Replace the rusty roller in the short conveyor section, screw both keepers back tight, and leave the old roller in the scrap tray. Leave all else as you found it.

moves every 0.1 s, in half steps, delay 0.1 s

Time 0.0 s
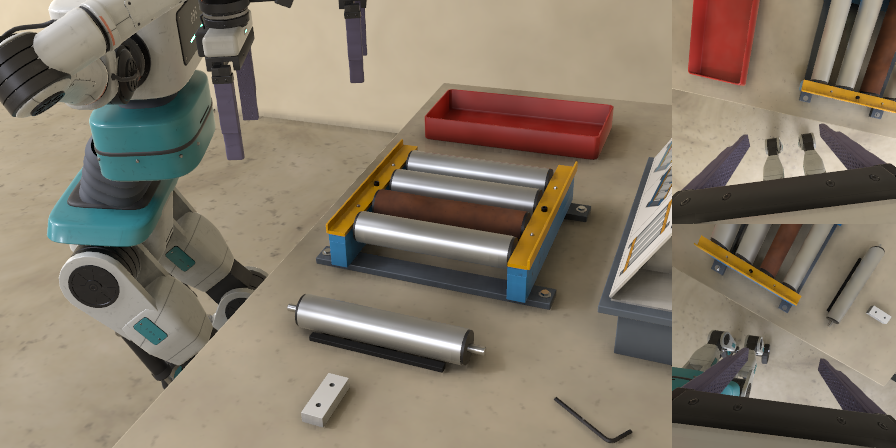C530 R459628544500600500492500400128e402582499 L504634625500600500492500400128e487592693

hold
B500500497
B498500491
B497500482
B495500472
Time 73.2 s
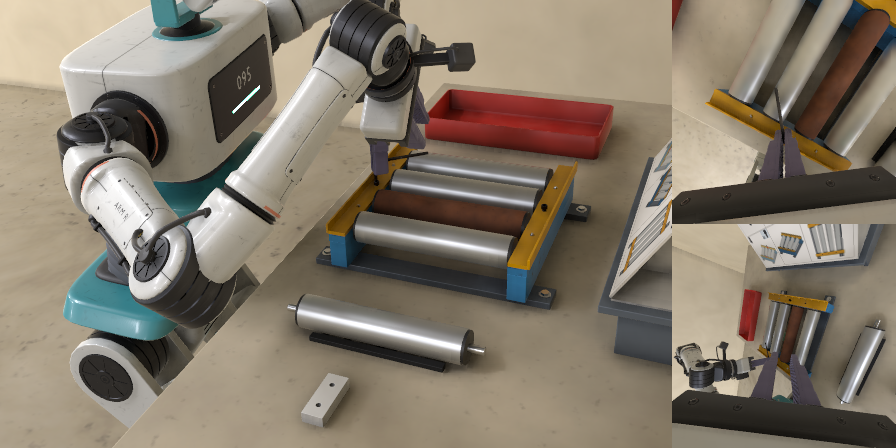C530 R521612503523571567477571433023e455612429 L509660571500600500510500401004e526593644

L497500492500616500500e507506487
L495500494500616500500e505506489
L495500494500616500500
L494500497500614500500
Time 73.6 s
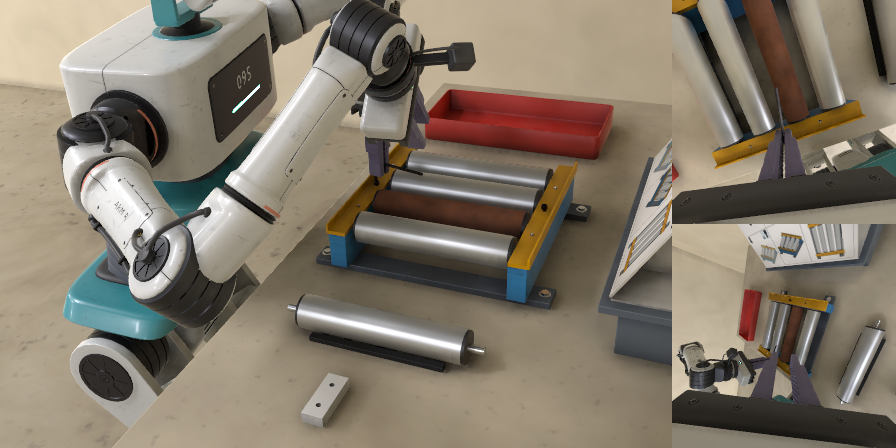C530 R521612503523571567477571433023e455612429 L509660569500600500431500428004e527595642

L494500499500614498500
L492500499500616498500
L492500501500616500500e504512496
L494500501500616500500e502508498
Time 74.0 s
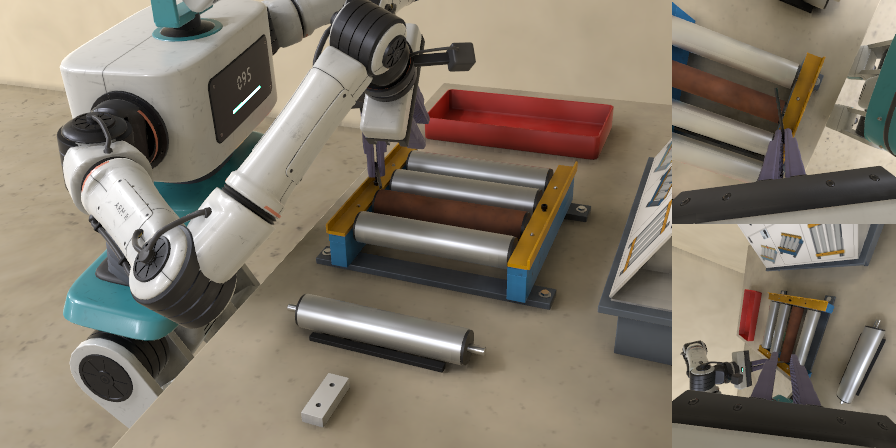C530 R521612503523571567477571433023e456612429 L508660569500600500400500507004e528599641

L494500503500616500500
L494500505500614500500
L497500506500614500500
L497500508500616500500e499512506
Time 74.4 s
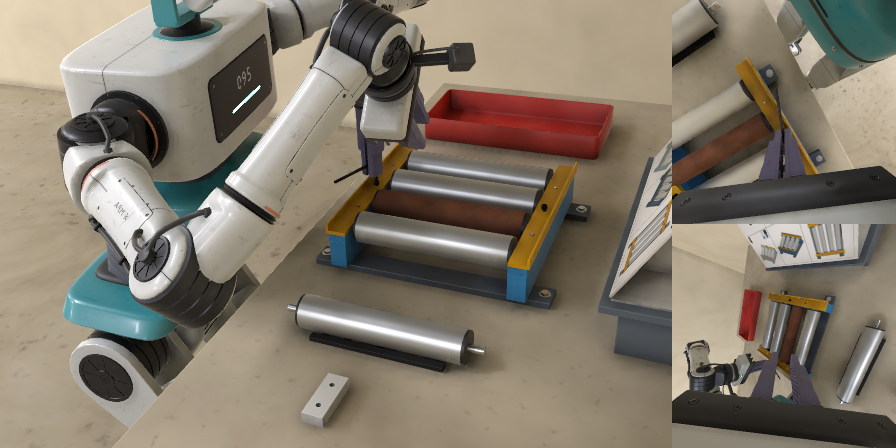C530 R521612503523571567477571433023e455612429 L506660569500600500441500581004e529601640

L499500508500616500500e499510506
L501500506500614500500e499510506
L501502506500614500500
L503500508500616500500
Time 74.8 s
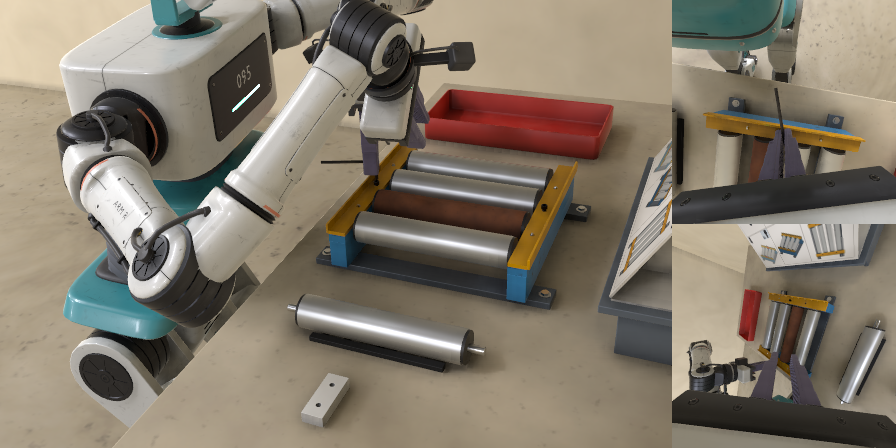C530 R521612503523571567477571433023e455612429 L506660571500600500524500597004e529604641

L505500508500612500500
L504500504500592500500
L504500502500568500500e498500504
L502504500500536500500
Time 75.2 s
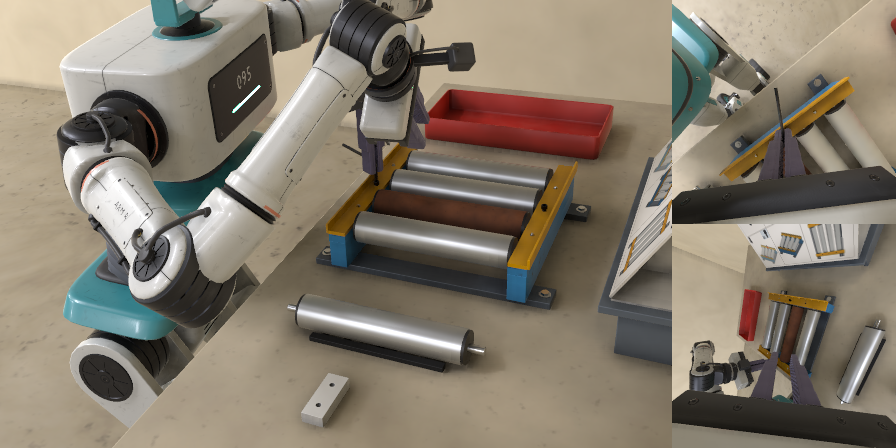C530 R521612503523571567477571433023e455612429 L507660572500600500586500551004e528608643

L500506500500512500500
L500508500
L500508500
L500506500
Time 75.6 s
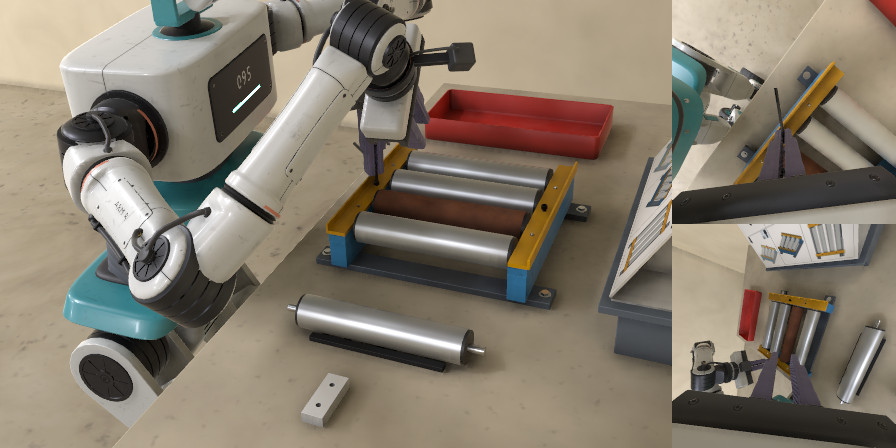C530 R521612503523571567477571433023e455612429 L507661572500600500593500536004e528608643

hold
L500502500
hold
L500502500500496500500
L498500498500474500500
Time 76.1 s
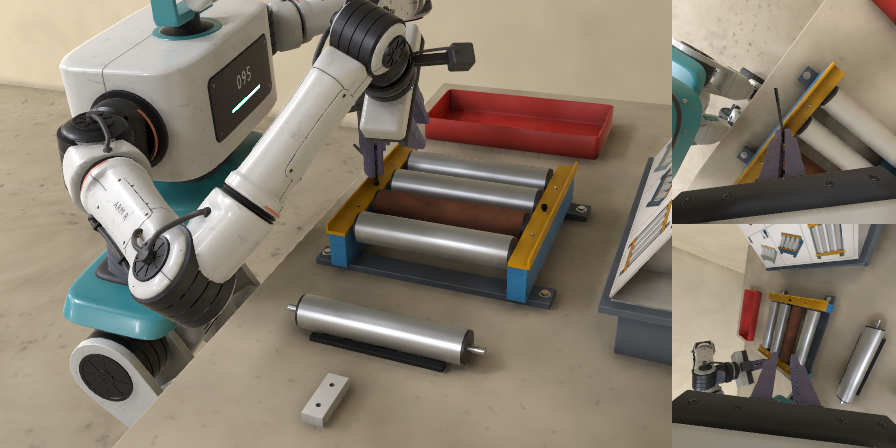C530 R521612503523571567477571433023e455612429 L507662572500600500593500536004e528608643

L498500498500448500500
L496500496500418500500
L495500494500396500500
L497500494500386500500
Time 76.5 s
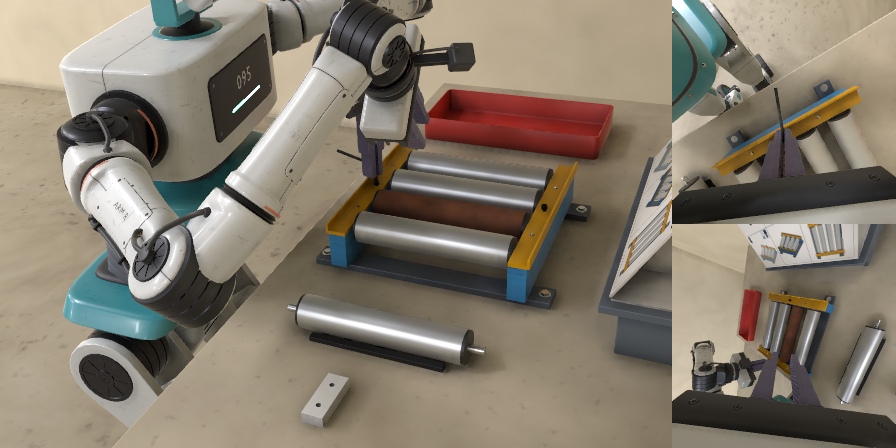C530 R521612503523571567477571433023e455612429 L506662572500600500566500575004e528607643

L497500492500382500500e502480496
L499500492500382500500
L501500492500384500500
L503498494500384500500
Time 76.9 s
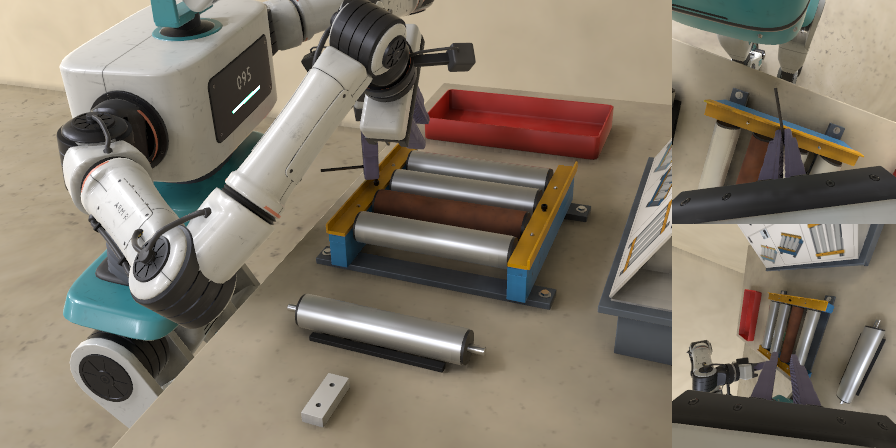C530 R521612503523571567477571433023e455612429 L506662570500600500484500599004e529604641

L505498493500382500500
L506500495500382500500
L508500495500382498500e498480500
L508500497500384498500
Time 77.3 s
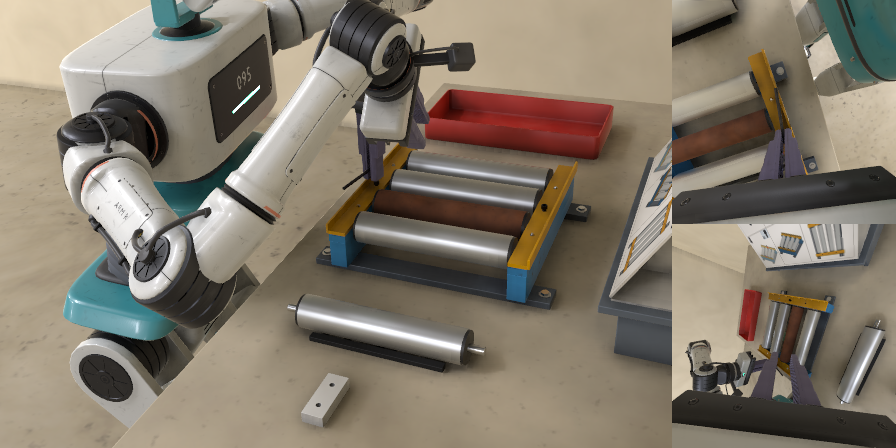C530 R521612503523571567477571433023e456612429 L507662569500600500414500550004e529602640

L508500499500384500500
L508500501500382500500
L508500503500382500500
L506500503500384500500e495484507
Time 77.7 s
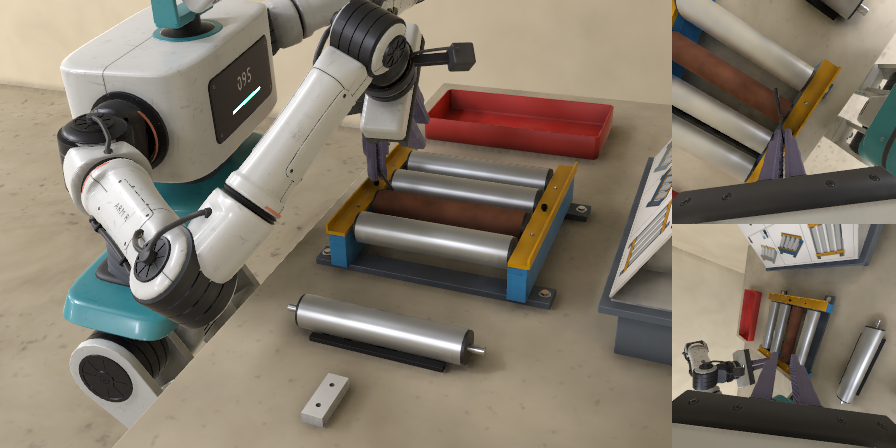C530 R521612503523571567477571433023e456612429 L508662568500600500403500476004e528599641

L505500506500384500500
L505500506500384500500
L503500508500382500500
L501500508500382500500e493486509
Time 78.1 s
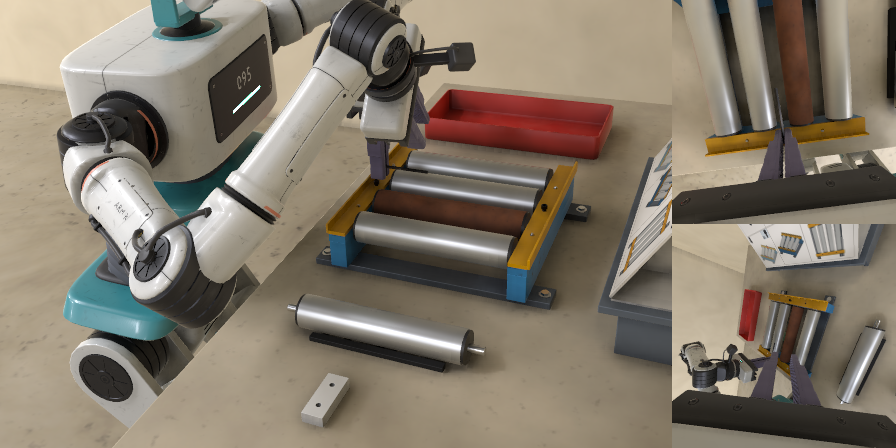C530 R521612503523571567477571433023e456612429 L509662570500600500457500410004e527597643

L499500508500384500500e491480509
L497500506500384500500
L497500506500386502500
L496500504500406502500
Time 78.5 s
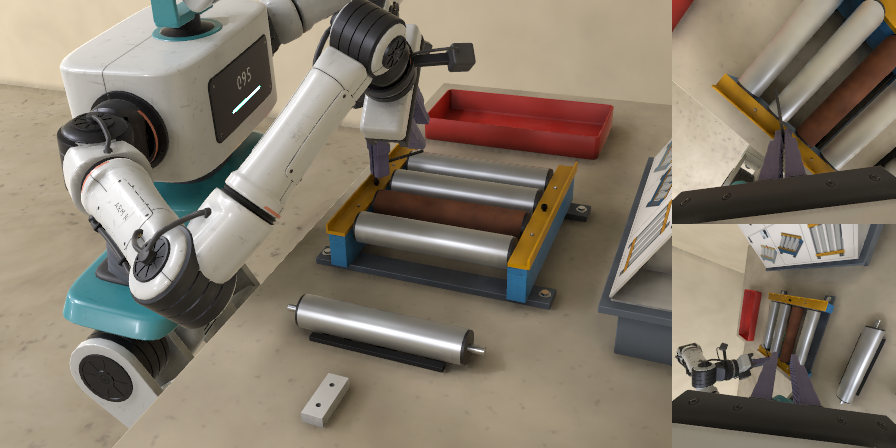C530 R521612503523571567477571433023e455612429 L509662571500600500552500415004e526593645

L496498502500434500500
L498494500
L500488500500506500500
L502490498500534500500
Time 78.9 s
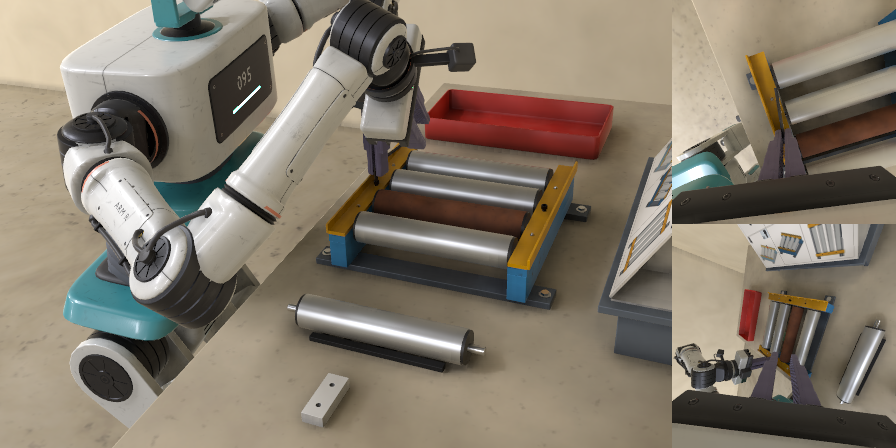C530 R521612503523571567477571433023e456612429 L509661572500600500581500442004e525592645

L504496498500556500500
L504500496500582500500e504506496
L503500494500604500500
L501500494500614500500
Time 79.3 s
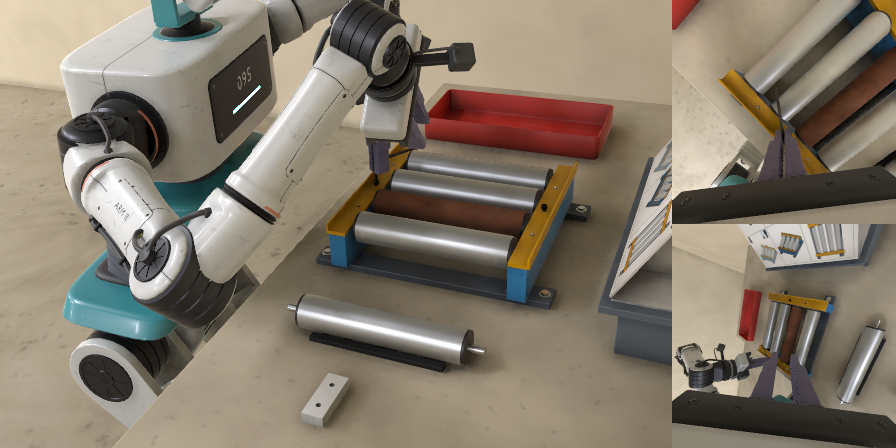C530 R521612503523571567477571433023e456612429 L509660571500600500551500414004e525593645

L501500494500616500500
L499500492500614500500e507506489
L497500492500614500500
L495500494500616498500
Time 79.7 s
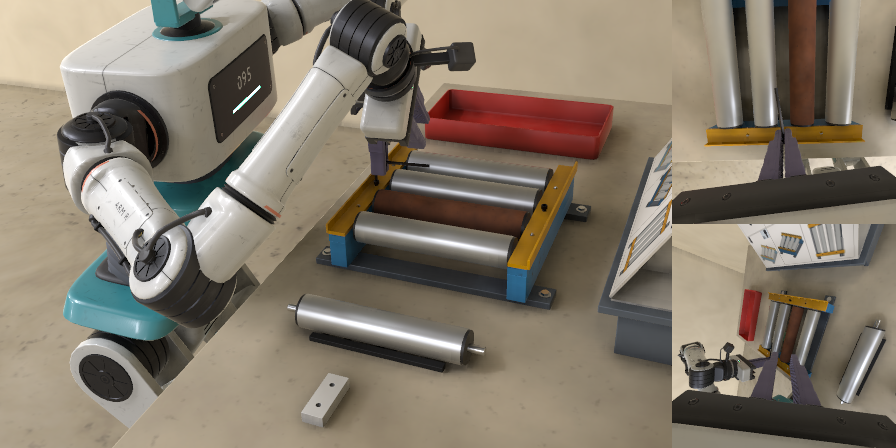C530 R521612503523571567477571433023e456612429 L509660569500600500457500409004e527596643

L496502496500616500500
L496500496500616500500
L494500497500614500500e503504492
L492500499500614498500
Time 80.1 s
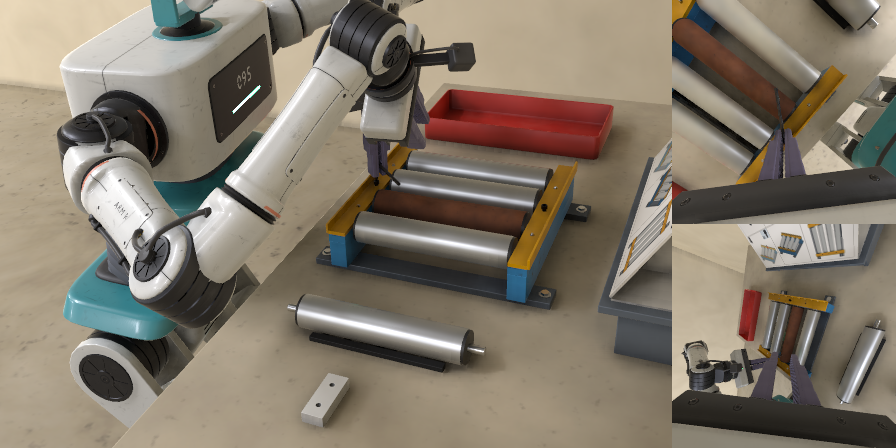C530 R521612503523571567477571433023e455612429 L509660569500600500407500464004e528599641

L492500501500616498500
L494500503500616500500
L494500505500616500500
L494500505500616500500
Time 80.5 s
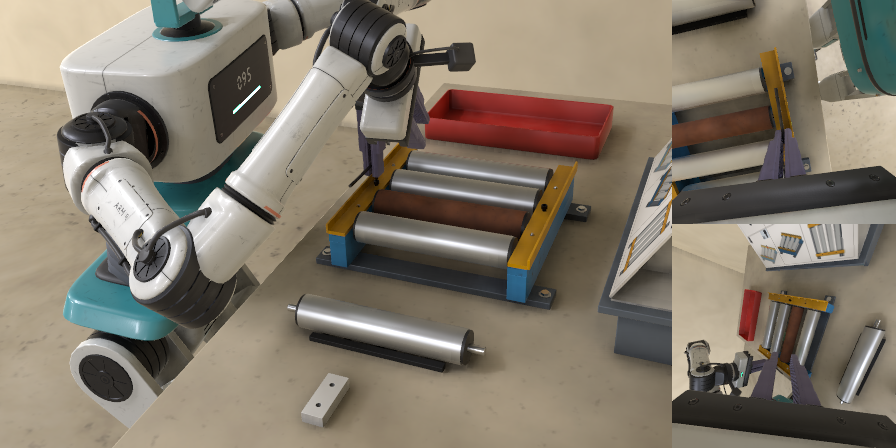C530 R521612503523571567477571433023e456612429 L507660569500600500418500558004e529601640

L495500507500614500500e498506502
L497500506500614500500
L499500506500616500500
L501500506500616500500
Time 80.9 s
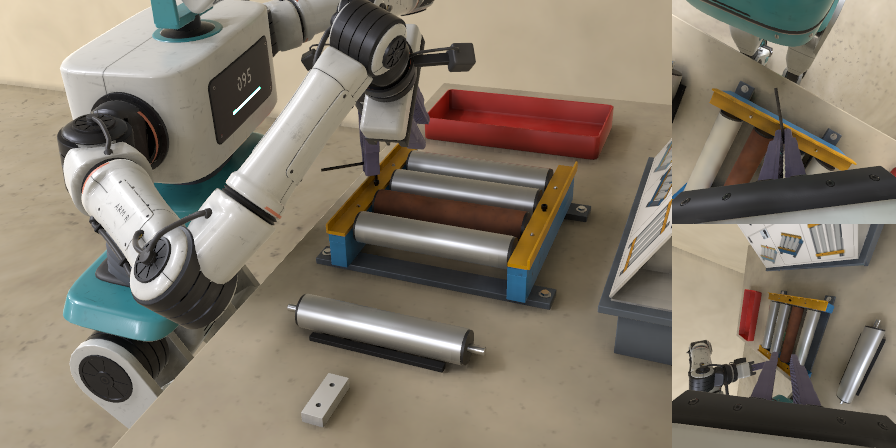C530 R521612503523571567477571433023e456613429 L506660570500600500492500600004e529604641

L503500508500614500500
L505500508500614500500e497508508
L505500506500612500500
L502500504500592500500
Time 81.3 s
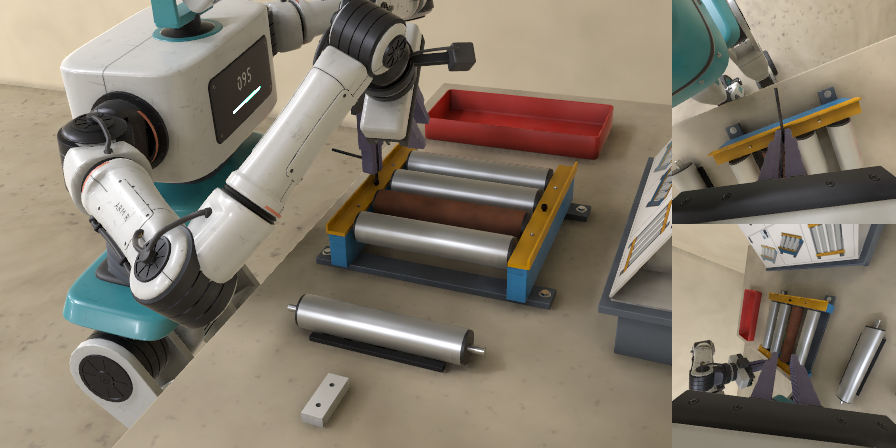C530 R521612503523571567477571433023e456612429 L507660572500600500570500571004e529607642

L502502502500568500500
L502504502500538500500
L502506500
L500508500
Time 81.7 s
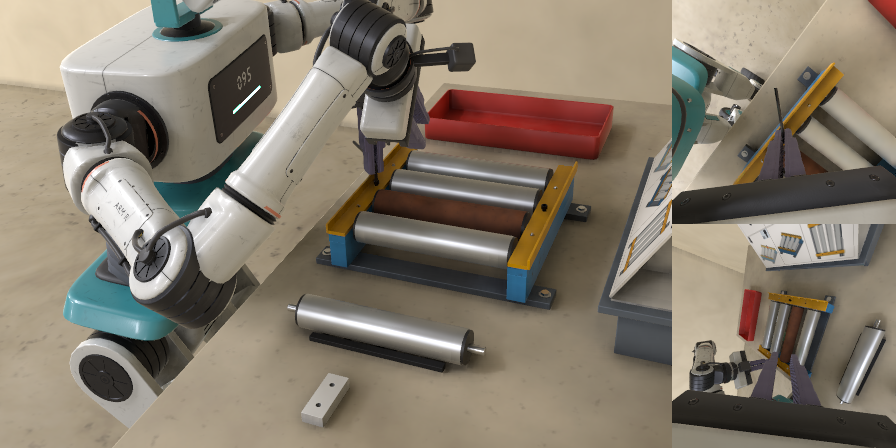C530 R521612503523571567477571433023e456612429 L507661572500600500594500535004e529609642

L500508500
L500506500
hold
hold
L498500498500474500500
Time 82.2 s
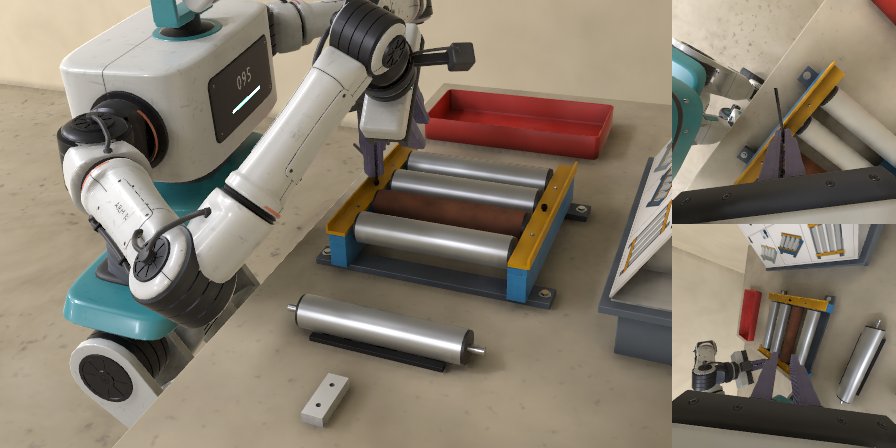C530 R521612503523571567477571433023e456612429 L507662572500600500593500536004e528610643

L498500498500446500500
L496500496500418500500
L495500494500394500500e502484496
L497500492500384500500
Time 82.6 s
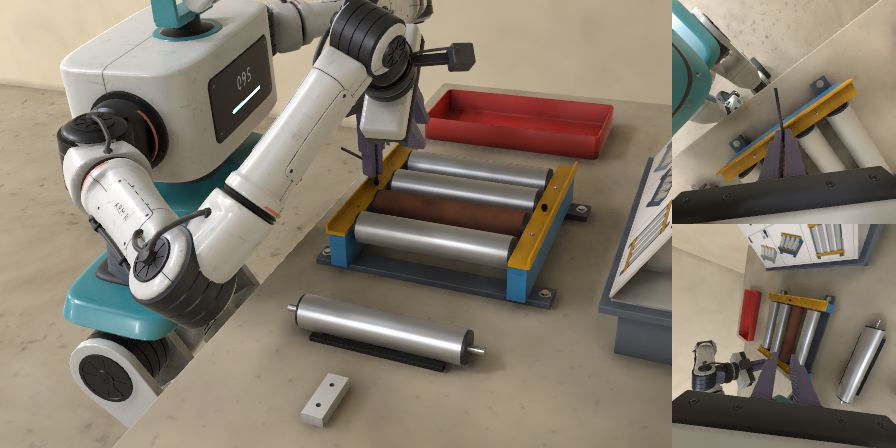C530 R521612503523571567477571433023e456612429 L507662572500600500580500560004e529609642

L499498492500384500500
L499500492500384500500
L501500492500384498500e501480494
L503500494500382498500
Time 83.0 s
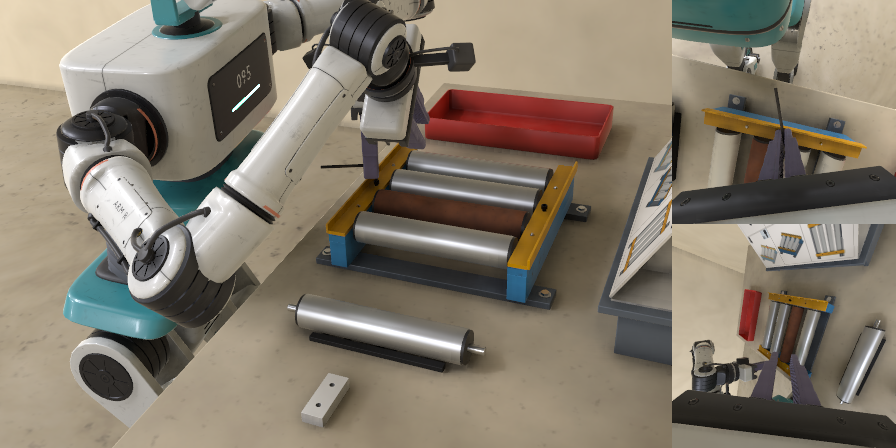C530 R521612503523571567477571433023e455612429 L506662570500600500496500600004e529607641

L505498493500382500500
L506498495500382500500
L508500495500384500500
L508500497500384498500e498484502
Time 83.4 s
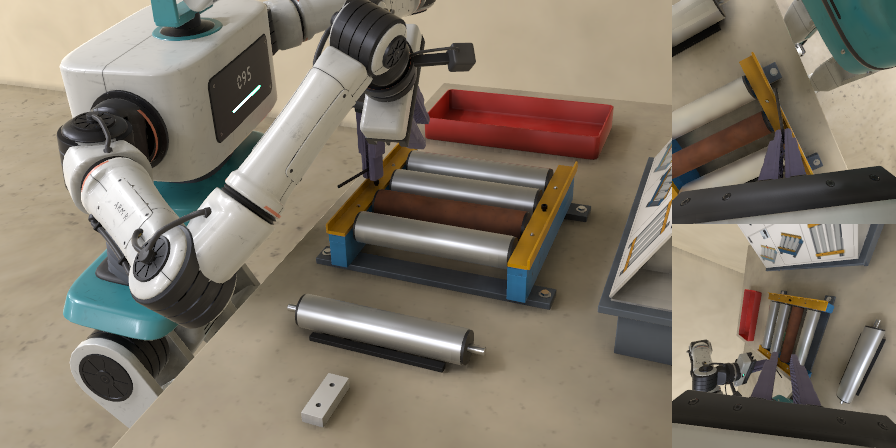C530 R521612503523571567477571433023e455612429 L507662569500600500420500560004e529603640

L508500499500382498500e496480504
L508500501500384500500
L508500503500384500500
L506500503500382500500
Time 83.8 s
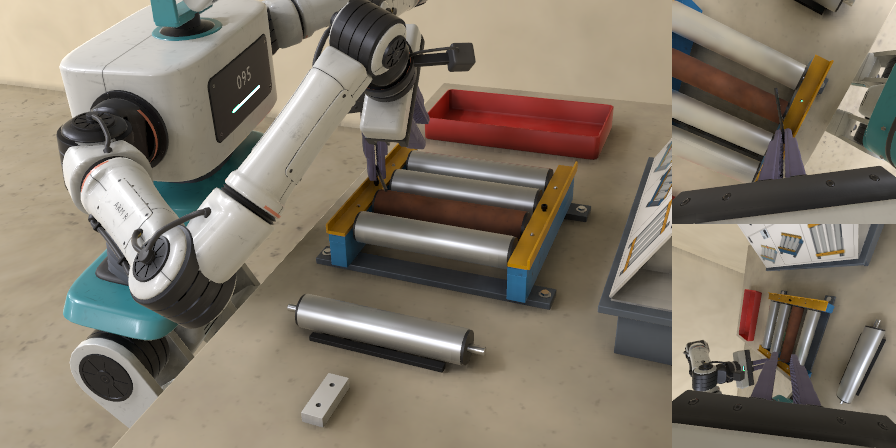C530 R521612503523571567477571433023e455612429 L508662568500600500403500476004e529600641

L507498505500382500500
L505500506500384500500e493482509
L503500508500384500500
L501500508500384500500
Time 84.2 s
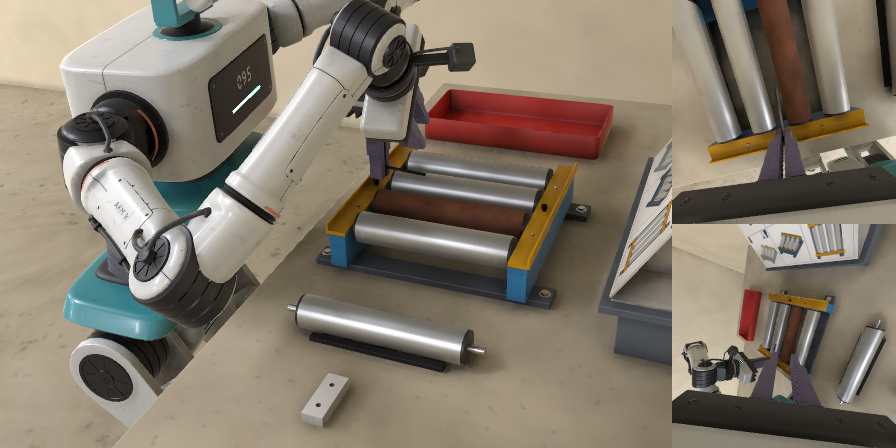C530 R521612503523571567477571433023e455612429 L509662570500600500457500410004e528598642

L499500508500384500500
L497498506502382500500
L497498506500386500500
L496500504500408500500e495488507
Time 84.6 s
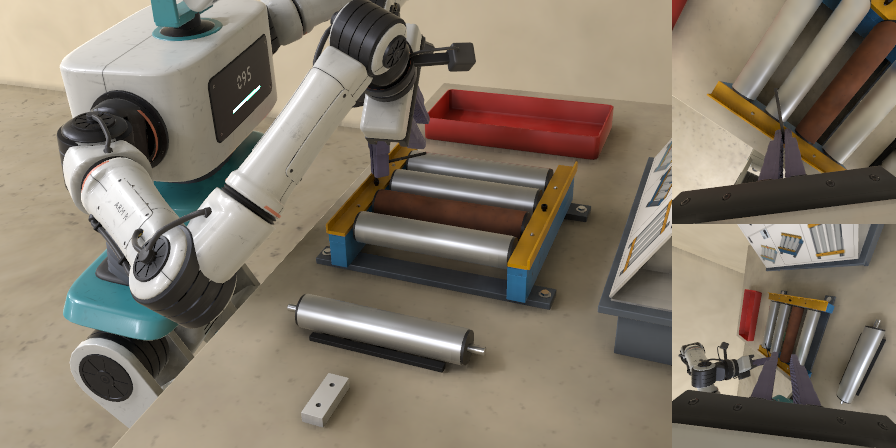C530 R521612503523571567477571433023e455612429 L509661571500600500543500409004e526596644

L496498502500434500500
L498494500500470500500
L500488500500506500500
L502490498500534500500
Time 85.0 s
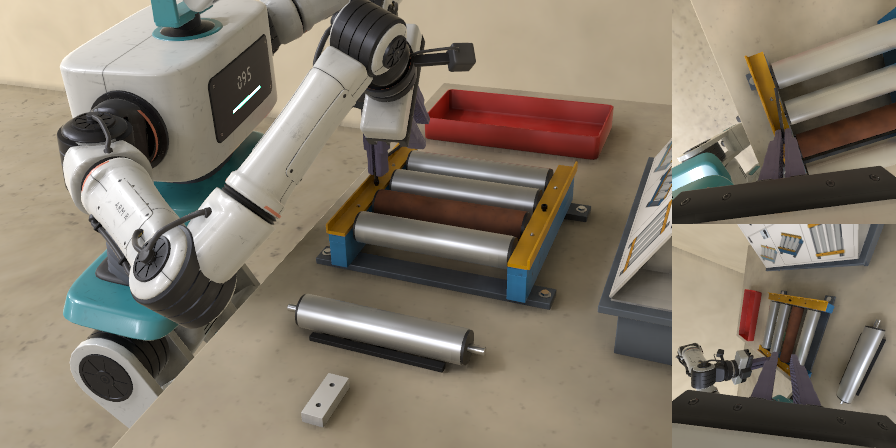C530 R521612503523571567477571433023e455612429 L509661572500600500581500441004e526594645

L504496498500556500500
L504500496500582500500e504506496
L503500494500604500500
L501500494500614500500
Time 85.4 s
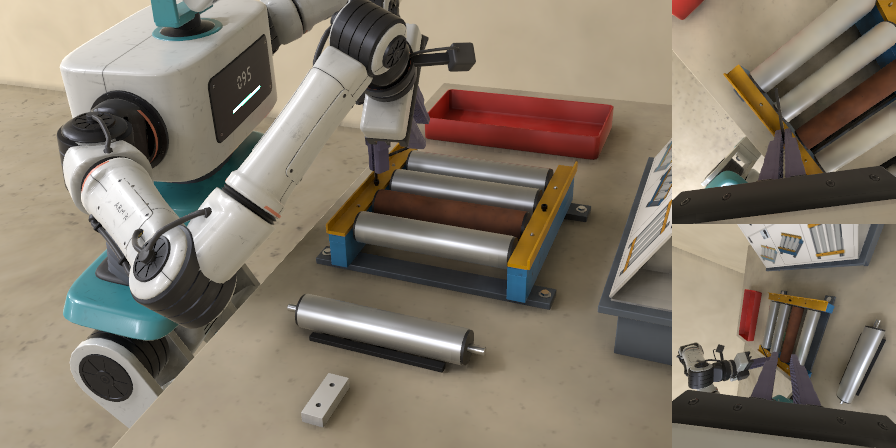C530 R521612503523571567477571433023e455612429 L509660571500600500558500419004e526595645

L501500494500614500500
L499500492500614500500e507510489
L497500492502616500500e509508487
L495500494502616500500e507506491
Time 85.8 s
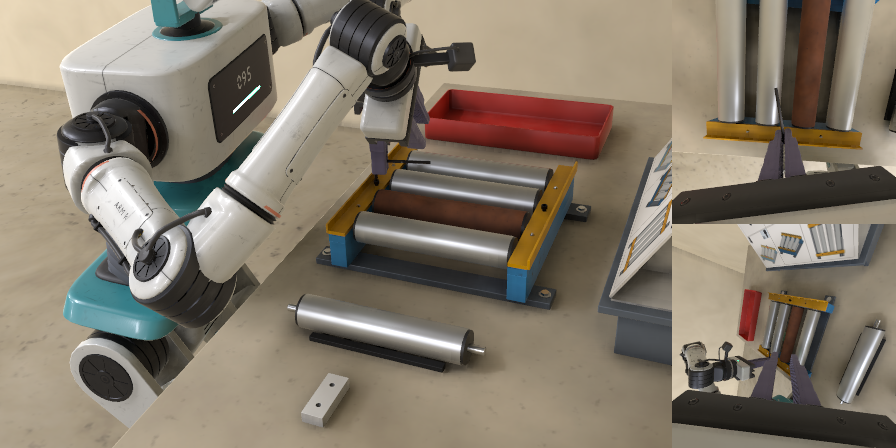C530 R521612503523571567477571433023e455612429 L509660570500600500467500406004e527598643

L495500494500614500500
L494500497500616500500
L494500499500616500500
L494500499500614500500
